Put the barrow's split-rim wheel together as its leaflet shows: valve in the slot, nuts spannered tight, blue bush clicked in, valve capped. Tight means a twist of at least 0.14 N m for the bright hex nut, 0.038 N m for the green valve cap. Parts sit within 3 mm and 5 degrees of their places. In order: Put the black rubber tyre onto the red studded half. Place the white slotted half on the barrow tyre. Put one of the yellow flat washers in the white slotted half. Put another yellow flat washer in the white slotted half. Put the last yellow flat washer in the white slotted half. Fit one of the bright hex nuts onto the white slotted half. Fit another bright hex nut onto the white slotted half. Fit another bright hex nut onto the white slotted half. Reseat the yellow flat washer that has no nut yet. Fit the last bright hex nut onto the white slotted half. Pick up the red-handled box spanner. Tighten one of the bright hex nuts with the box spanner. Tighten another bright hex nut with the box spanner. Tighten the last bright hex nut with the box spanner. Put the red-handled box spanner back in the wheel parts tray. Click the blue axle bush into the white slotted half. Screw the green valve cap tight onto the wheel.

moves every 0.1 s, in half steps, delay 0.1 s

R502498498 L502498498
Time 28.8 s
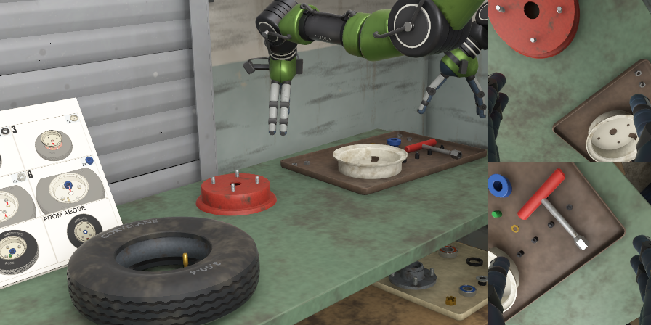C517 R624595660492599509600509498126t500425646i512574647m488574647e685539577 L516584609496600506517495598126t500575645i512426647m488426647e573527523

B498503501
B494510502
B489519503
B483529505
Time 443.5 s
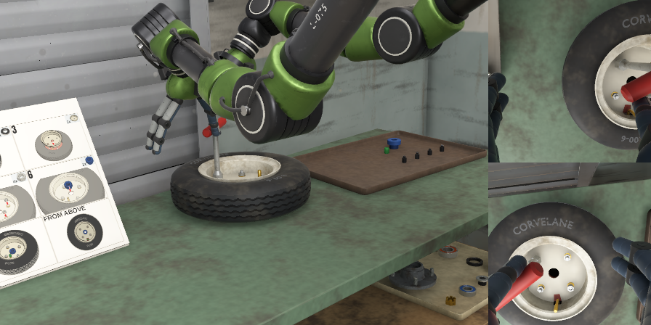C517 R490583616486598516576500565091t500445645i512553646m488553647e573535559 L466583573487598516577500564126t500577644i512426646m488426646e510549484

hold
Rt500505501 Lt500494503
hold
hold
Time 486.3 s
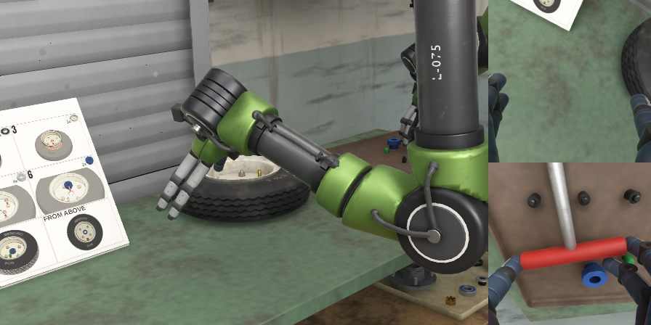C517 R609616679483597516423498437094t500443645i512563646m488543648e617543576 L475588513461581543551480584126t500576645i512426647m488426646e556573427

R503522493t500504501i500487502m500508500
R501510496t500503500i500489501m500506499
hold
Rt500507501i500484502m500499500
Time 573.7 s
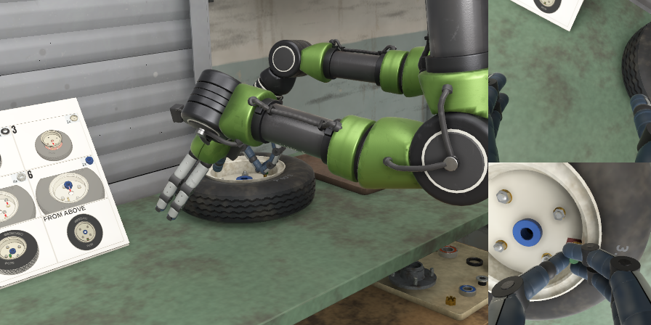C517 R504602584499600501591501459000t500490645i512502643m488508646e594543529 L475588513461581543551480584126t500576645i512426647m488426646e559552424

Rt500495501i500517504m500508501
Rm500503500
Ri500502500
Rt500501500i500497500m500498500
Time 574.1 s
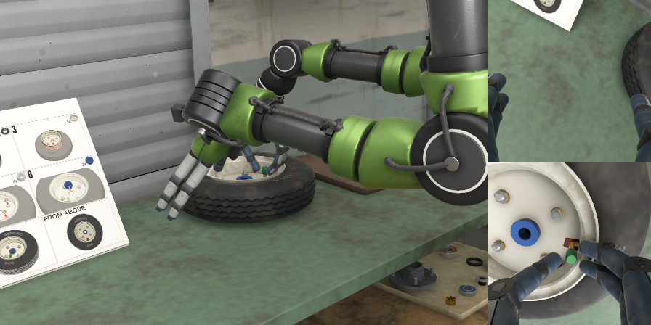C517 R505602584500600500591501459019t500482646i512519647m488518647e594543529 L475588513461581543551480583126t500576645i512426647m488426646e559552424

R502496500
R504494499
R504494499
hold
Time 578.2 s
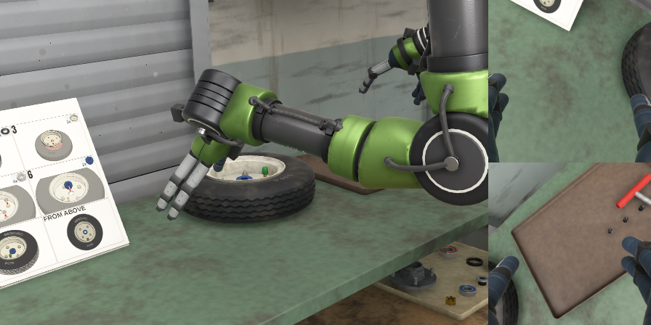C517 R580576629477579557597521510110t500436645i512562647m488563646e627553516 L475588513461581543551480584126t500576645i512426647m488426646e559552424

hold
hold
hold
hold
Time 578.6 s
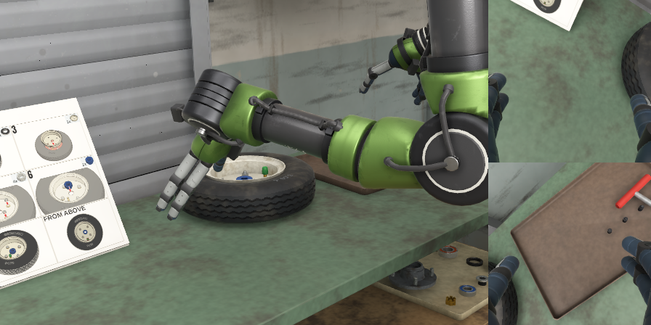C517 R580576629477579557597521510110t500436645i512562647m488563646e627553516 L475588513461581543551480584126t500576645i512426647m488426646e559552424

hold
hold
hold
hold
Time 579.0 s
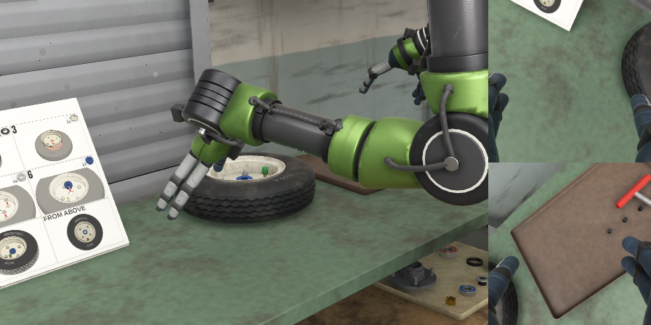C517 R580576629477579557597520510110t500436645i512562647m488563646e627553516 L475588513461581543551480584126t500576645i512426647m488426646e559552424

done
